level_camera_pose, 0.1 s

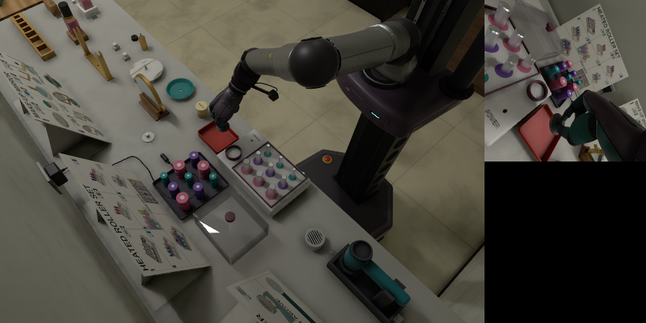R -80 953 742, -25 95 19, -56 2 -83, 0, tips 15 36 124, 16 57 125, 7 45 63, -10 43 56, -22 42 51. Base. Camera 1067, -1 85 53, 100 2 0
R480738435475595519444502417000t500500500i500500500m500500500r500500500l500500500 B500500500

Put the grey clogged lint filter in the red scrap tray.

R477748440474594521437500423000t502512496i502490497
